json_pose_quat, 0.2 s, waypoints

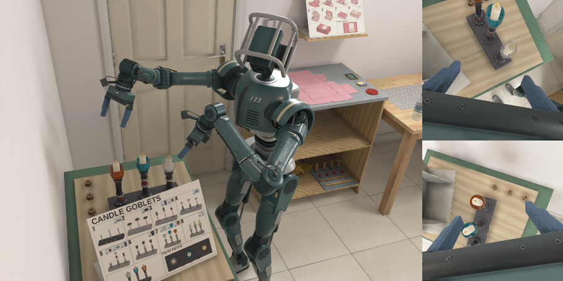R 640 -167 1252, 45 14 -88, 31 -95 0, 110. L 441 65 1190, 32 -40 -86, -77 -63 1, 108. Base. Camera 1085 1216 2115, -45 -69 -56, -85 53 3
{"right": {"position": [0.640, -0.167, 1.252], "rotation": [0.036, -0.958, -0.151, -0.243], "gripper": 0.110}, "left": {"position": [0.441, 0.065, 1.190], "rotation": [0.118, 0.872, -0.411, 0.240], "gripper": 0.108}, "base": [0.000, 0.000, 0.000]}

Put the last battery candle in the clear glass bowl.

{"right": {"position": [0.640, -0.166, 1.252], "rotation": [0.037, -0.958, -0.151, -0.242]}, "left": {"position": [0.436, 0.086, 1.203], "rotation": [0.118, 0.872, -0.412, 0.237], "gripper": 0.110}}
